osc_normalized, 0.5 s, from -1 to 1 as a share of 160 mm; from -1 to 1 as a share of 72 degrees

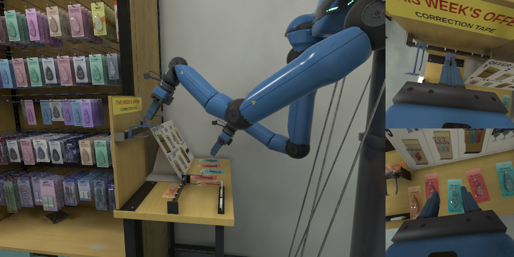R 446 -401 117, 57 0 -82, 0 -100 0, 52. L 685 -97 340, 55 0 -83, 0 -100 0, 3. Base. Camera 384 719 410, 15 -98 -14, -99 -15 -2

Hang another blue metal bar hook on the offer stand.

[0.000, 0.000, 0.000, 0.000, 0.000, 0.000, -0.11, 0.138, 0.005, -0.029, 0.001, -0.009, 0.000, 1.00, 0.000, 0.000, 0.000]
